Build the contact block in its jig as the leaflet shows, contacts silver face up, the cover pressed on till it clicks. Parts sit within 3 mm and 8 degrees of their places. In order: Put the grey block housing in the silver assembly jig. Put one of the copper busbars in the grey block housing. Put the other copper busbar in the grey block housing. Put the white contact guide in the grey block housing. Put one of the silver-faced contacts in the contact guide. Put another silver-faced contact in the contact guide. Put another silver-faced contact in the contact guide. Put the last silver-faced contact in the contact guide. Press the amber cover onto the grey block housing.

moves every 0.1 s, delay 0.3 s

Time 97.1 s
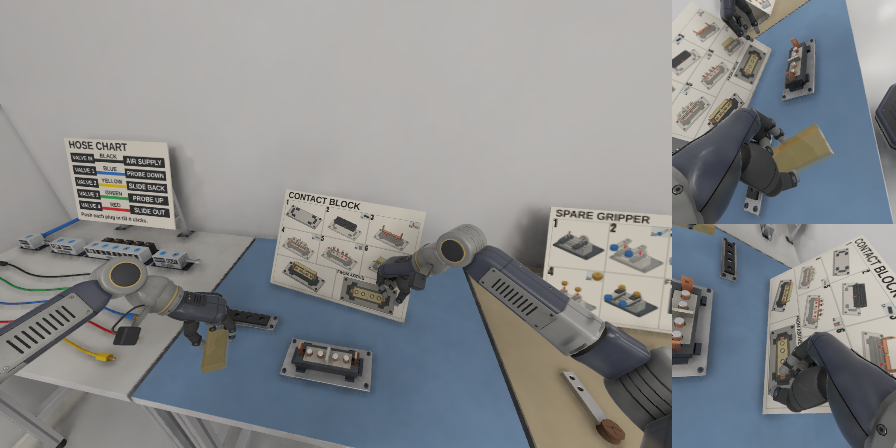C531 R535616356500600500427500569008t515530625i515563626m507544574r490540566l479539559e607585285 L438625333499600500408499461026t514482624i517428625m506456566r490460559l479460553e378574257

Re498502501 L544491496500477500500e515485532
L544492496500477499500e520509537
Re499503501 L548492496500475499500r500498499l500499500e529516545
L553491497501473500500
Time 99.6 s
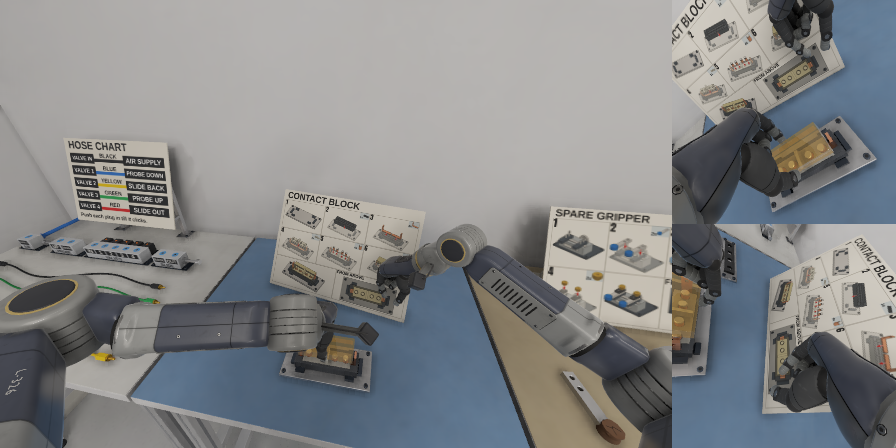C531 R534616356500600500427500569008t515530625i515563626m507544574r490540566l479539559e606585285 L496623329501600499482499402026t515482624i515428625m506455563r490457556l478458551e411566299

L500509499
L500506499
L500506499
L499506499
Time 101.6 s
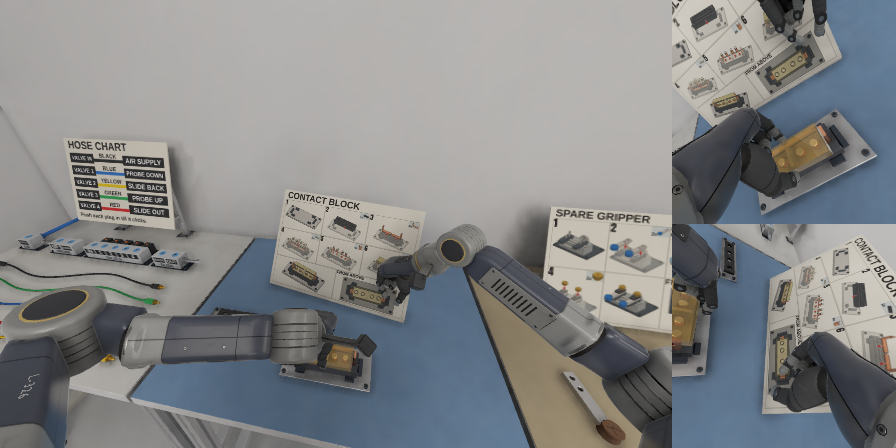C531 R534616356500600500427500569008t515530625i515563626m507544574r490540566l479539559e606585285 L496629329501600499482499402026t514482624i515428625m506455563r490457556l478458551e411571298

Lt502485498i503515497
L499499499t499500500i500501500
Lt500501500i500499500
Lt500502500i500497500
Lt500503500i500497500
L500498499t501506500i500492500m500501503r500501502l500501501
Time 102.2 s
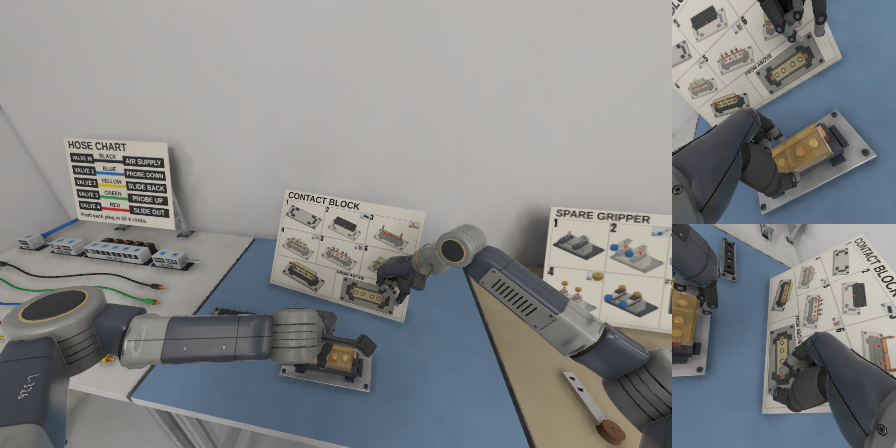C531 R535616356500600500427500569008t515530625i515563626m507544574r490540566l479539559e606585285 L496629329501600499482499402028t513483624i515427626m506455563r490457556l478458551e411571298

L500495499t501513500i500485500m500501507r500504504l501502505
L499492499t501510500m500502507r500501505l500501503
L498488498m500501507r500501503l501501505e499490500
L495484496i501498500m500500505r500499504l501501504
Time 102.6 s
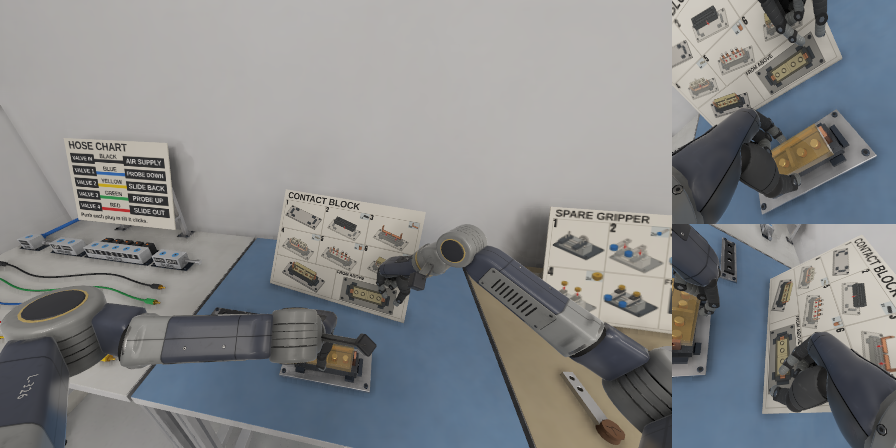C531 R535616356500600500427500569008t515530625i515563626m507544574r490540566l479539559e606585285 L496629329501600499482499402034t513487624i514422626m506455563r490457556l478458551e411570299

L481471489t501500500
L466459481m500499502r500499503l500501502
L455453475r500500502e458476466
L452456473l500500501e456478458
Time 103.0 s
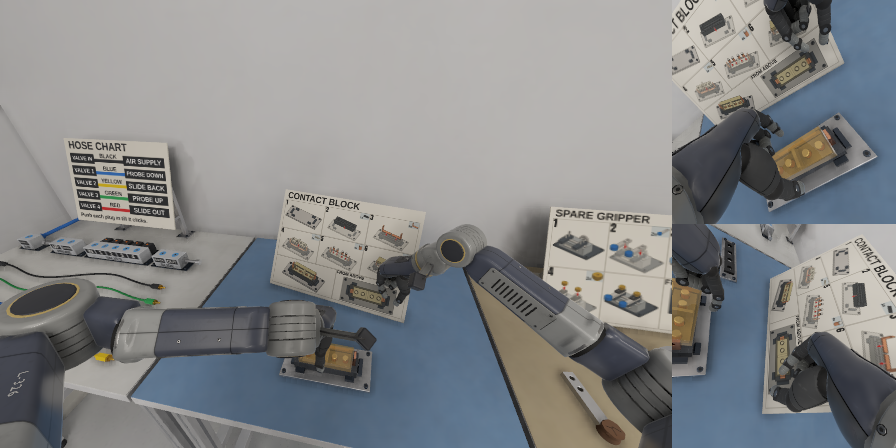C531 R534616356500600500427500569008t515530625i515563626m507544574r490540566l479539559e606585285 L495624329501600499482499402049t514497624i515410626m506457572r490459562l479460557e410567298

L462471478r500501501e467487463
L476487486r500501501e479495474
L489495494e490499487
Le498501497
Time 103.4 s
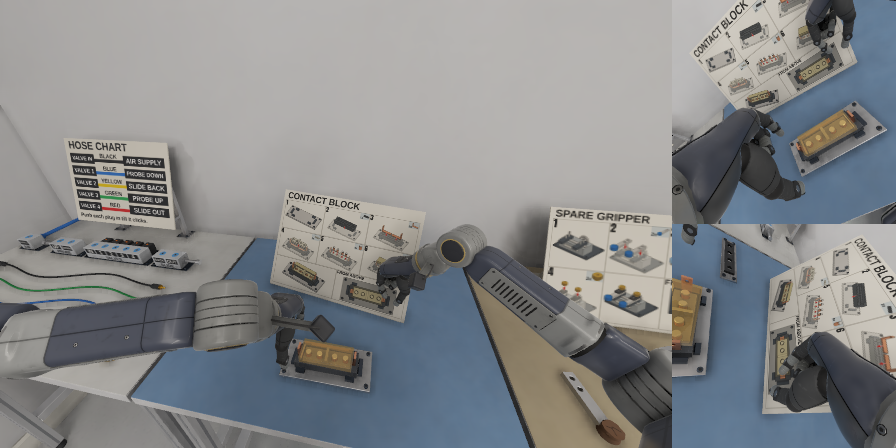C531 R535616356500600500427500569008t515530625i515563626m507544574r490540566l479539559e606585285 L478605320502600500482500402049t515497625i515410626m506456574r490459565l478461559e393558284

hold
hold
hold
hold
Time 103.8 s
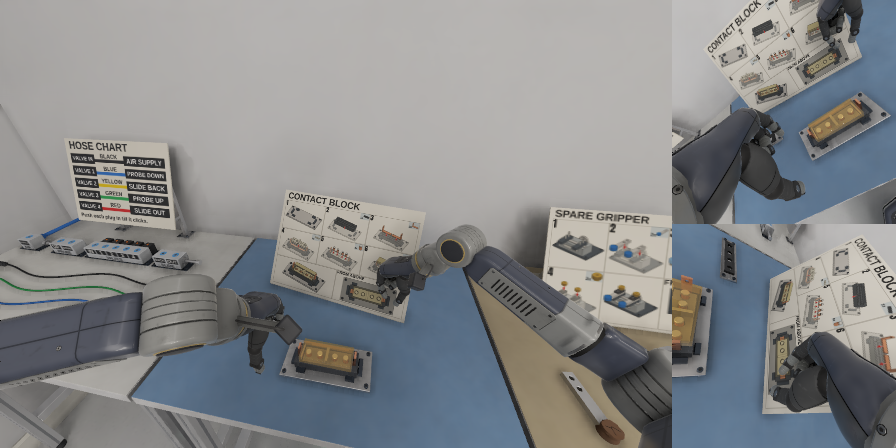C531 R535616356500600500427500569008t515530625i515563626m507544574r490540566l479539559e606585285 L471602316501600499482500402049t515497625i515410626m506456574r490460566l479461559e388557277

hold
L500500499
hold
hold
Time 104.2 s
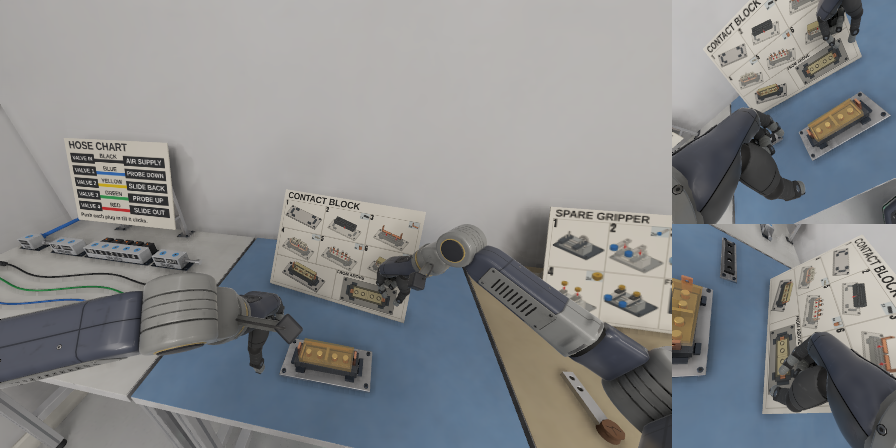C531 R535616356500600500427500569008t515530625i515563626m507544574r490540566l479539559e606585285 L471602316501600499482499402049t515497625i515410626m506456574r490460566l479461559e388557277

hold
hold
hold
hold
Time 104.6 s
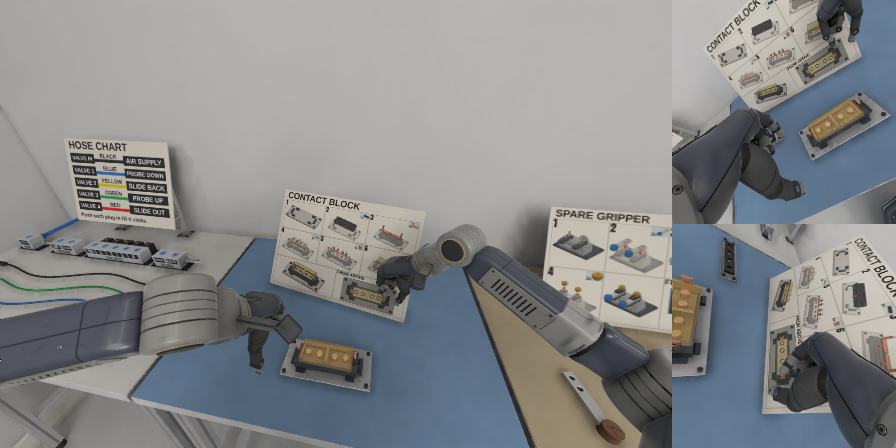C531 R535616356500600500427500569008t515530625i515563626m507544574r490540566l479539559e606585285 L471602316501600499482499402049t515497625i515410626m506456574r490460566l479461559e388557277

hold
hold
hold
hold
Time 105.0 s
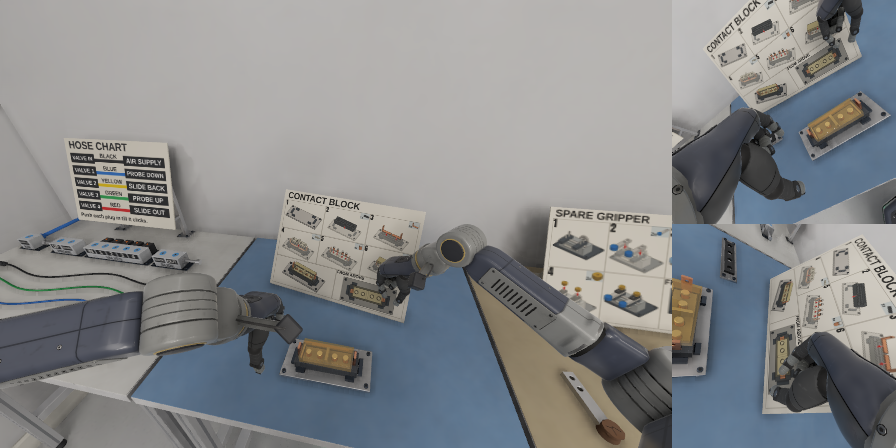C531 R535616356500600500427500569008t515530625i515563626m507544574r490540566l479539559e606585285 L471602316501600499482499402049t515497625i515410626m506456574r490460566l479461559e388557277

done
